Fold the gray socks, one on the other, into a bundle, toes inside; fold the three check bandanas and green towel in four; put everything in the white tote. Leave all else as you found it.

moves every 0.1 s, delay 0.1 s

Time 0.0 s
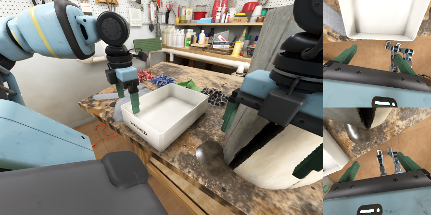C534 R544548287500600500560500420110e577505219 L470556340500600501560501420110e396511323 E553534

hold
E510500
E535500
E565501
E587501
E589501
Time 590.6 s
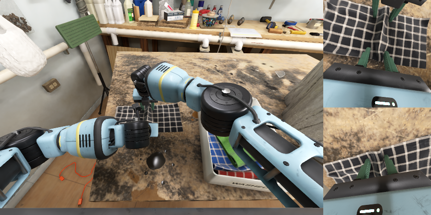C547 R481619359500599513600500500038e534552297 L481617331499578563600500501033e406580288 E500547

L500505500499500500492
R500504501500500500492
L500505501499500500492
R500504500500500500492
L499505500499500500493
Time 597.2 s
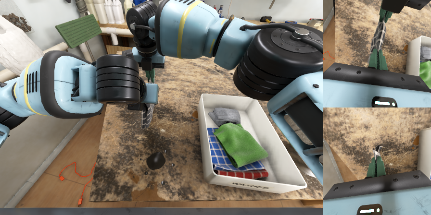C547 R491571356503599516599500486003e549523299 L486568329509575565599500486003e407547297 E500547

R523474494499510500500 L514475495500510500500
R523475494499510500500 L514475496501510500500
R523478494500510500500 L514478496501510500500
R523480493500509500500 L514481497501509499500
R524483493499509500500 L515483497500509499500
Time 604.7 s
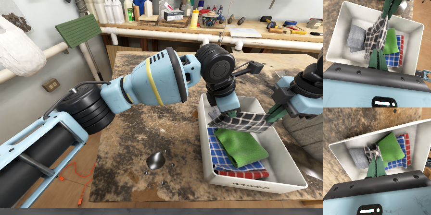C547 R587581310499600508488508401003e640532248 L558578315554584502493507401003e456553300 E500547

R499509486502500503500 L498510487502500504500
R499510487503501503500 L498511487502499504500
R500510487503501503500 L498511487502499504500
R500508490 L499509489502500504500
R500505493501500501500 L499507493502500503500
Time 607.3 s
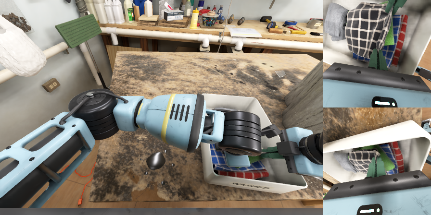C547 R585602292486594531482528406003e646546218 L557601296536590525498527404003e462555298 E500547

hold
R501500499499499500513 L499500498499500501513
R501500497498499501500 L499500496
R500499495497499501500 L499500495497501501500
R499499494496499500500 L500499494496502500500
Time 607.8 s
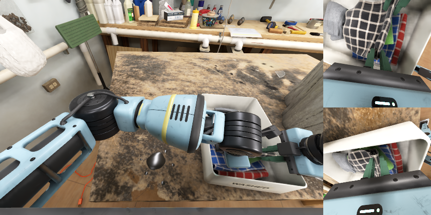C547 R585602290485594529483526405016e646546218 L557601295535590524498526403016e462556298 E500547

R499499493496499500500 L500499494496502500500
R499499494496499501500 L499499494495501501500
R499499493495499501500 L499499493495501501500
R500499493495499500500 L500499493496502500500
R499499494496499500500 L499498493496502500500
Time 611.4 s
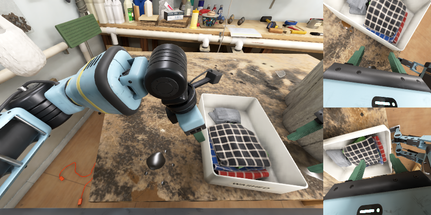C547 R587574281481598502489500401070e646541223 L521576304543590510522501402070e425553301 E500547

R502494499 L468496518500491498500
R501495499 L469496517500491498500
R501495499 L469496517501491499500
R501495499 L468496516501491499500e471496491
R502495499 L468496516500491499500
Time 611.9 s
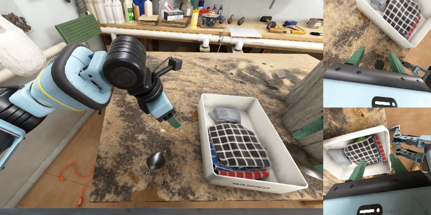C547 R587571280481598502489500401070e646541223 L504573313544588519538501408070e409553297 E500547

R502495499 L468496516500491500500
R501495499 L468496516500491500500
R501495500 L468496516500490500500
R501495500 L467497515501490500500
R502496499 L467497515501491500500
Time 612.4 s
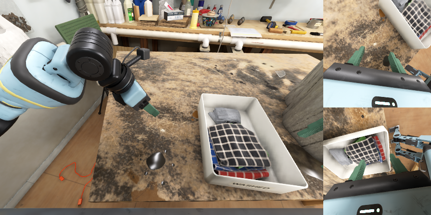C547 R588569280481598502489500401070e646541223 L488571321541588525553500415070e398553292 E500547

R502496499 L467497515500491499500
R501496499 L468497515500491499500
R501497500 L468497515501491500500
R501497500 L468497515501491500500
R501498500 L473498512500492500500
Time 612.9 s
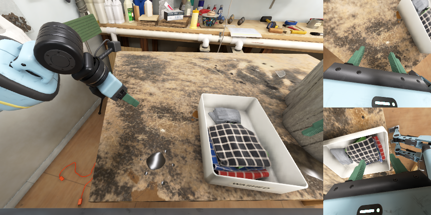C547 R589567280481598502489500401070e646540223 L469569330537587534567501426070e384552283 E500547

R501499499 L481499508500494500500e489496491
L490499504
hold
hold
hold
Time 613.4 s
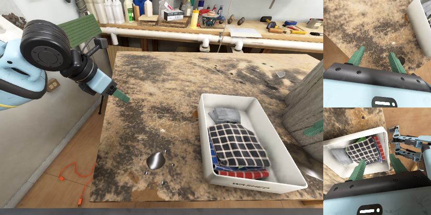C547 R589567280481598502489500401070e646540223 L464569332535587536571500430070e381551281 E500547

hold
hold
hold
hold
hold
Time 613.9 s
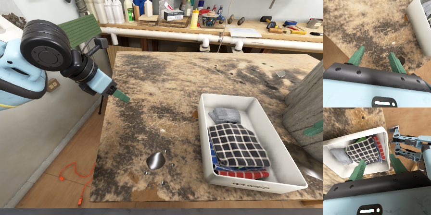C547 R589567280481598502489500401070e646540223 L464569332535587536571501430070e381551281 E500547

hold
hold
hold
hold
hold
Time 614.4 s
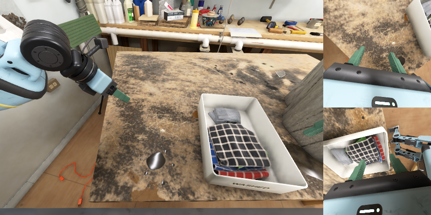C547 R589567280481598502489500401070e646540223 L464569332535587536571501430070e381551281 E500547

done
